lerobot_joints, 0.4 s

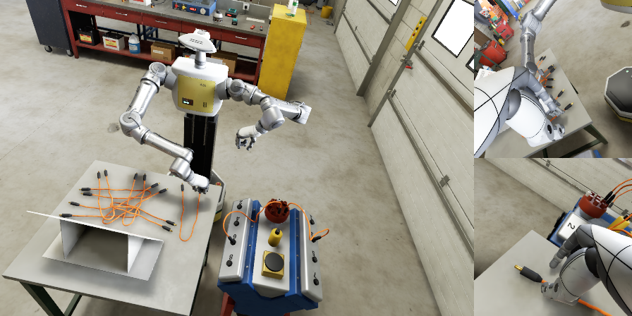R joints 74 19 -77 82 100 -53 -27, 568 145 48, -17 -3 -99, -12 99 -1, 16, tips 15 28 134, 16 73 136, 7 47 80, -11 43 71. L joints 50 82 -20 114 127 -88 -38, 500 330 343, -3 3 -100, -1 100 3, 15, tips 15 -29 134, 16 -73 135, 7 -46 80, -11 -44 71. Torso joints 772. Base. Camera 1555 304 1200, -75 0 -66, -12 98 14
{"right_j1.pos": 73.8, "right_j2.pos": 19.4, "right_j3.pos": -76.7, "right_j4.pos": 81.7, "right_j5.pos": 100.4, "right_j6.pos": -52.9, "right_j7.pos": -26.9, "right_grip.pos": 15, "right_thumb_x.pos": 14.9, "right_thumb_y.pos": 28.1, "right_thumb_z.pos": 133.7, "right_index_x.pos": 16.4, "right_index_y.pos": 73.1, "right_index_z.pos": 135.7, "right_middle_x.pos": 7.2, "right_middle_y.pos": 46.9, "right_middle_z.pos": 80.5, "right_ring_x.pos": -10.7, "right_ring_y.pos": 43.2, "right_ring_z.pos": 71.1, "left_j1.pos": 50.2, "left_j2.pos": 82.5, "left_j3.pos": -20.5, "left_j4.pos": 114.5, "left_j5.pos": 127.0, "left_j6.pos": -88.0, "left_j7.pos": -38.0, "left_grip.pos": 14, "left_thumb_x.pos": 15.0, "left_thumb_y.pos": -28.8, "left_thumb_z.pos": 133.7, "left_index_x.pos": 16.0, "left_index_y.pos": -72.8, "left_index_z.pos": 135.3, "left_middle_x.pos": 7.2, "left_middle_y.pos": -46.5, "left_middle_z.pos": 80.1, "left_ring_x.pos": -10.7, "left_ring_y.pos": -43.9, "left_ring_z.pos": 70.8, "t1.pos": 772.4, "forward.pos": 0.0, "left.pos": 0.0, "turn_left.pos": 0.0}

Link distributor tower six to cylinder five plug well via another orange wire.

{"right_j1.pos": 71.4, "right_j2.pos": 20.2, "right_j3.pos": -79.1, "right_j4.pos": 85.8, "right_j5.pos": 97.3, "right_j6.pos": -49.6, "right_j7.pos": -24.5, "right_grip.pos": 15, "right_thumb_x.pos": 15.2, "right_thumb_y.pos": 28.0, "right_thumb_z.pos": 133.7, "right_index_x.pos": 16.3, "right_index_y.pos": 73.0, "right_index_z.pos": 135.7, "right_middle_x.pos": 7.1, "right_middle_y.pos": 47.0, "right_middle_z.pos": 80.7, "right_ring_x.pos": -10.7, "right_ring_y.pos": 44.0, "right_ring_z.pos": 70.6, "left_j1.pos": 50.2, "left_j2.pos": 82.5, "left_j3.pos": -20.5, "left_j4.pos": 114.4, "left_j5.pos": 127.0, "left_j6.pos": -88.0, "left_j7.pos": -38.1, "left_grip.pos": 14, "left_thumb_x.pos": 14.9, "left_thumb_y.pos": -28.9, "left_thumb_z.pos": 133.8, "left_index_x.pos": 15.8, "left_index_y.pos": -73.3, "left_index_z.pos": 135.0, "left_middle_x.pos": 7.1, "left_middle_y.pos": -46.8, "left_middle_z.pos": 79.5, "left_ring_x.pos": -10.7, "left_ring_y.pos": -43.7, "left_ring_z.pos": 70.6, "t1.pos": 772.1, "forward.pos": 0.0, "left.pos": 0.0, "turn_left.pos": 0.0}
